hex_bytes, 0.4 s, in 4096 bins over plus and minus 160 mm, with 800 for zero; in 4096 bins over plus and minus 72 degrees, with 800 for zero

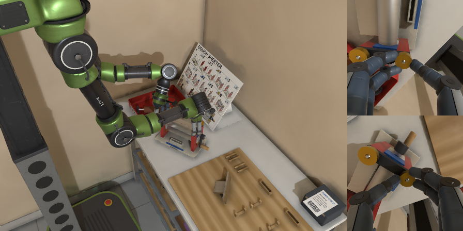R 91 1070 1033, 0 100 0, 14 0 -99, 15, tips 0 -16 145, 12 14 145, -12 19 147. L -65 1074 1123, -1 100 0, -51 -1 -86, 14, tips 0 15 144, 12 -19 146, -12 -12 145. Base. Camera 1223, 0 69 73, 100 0 0

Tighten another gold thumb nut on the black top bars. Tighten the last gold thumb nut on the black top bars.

80A800808804808807FFE8008008008008008008008008008047FE802800800800FF7800800800800800800800800800800800800
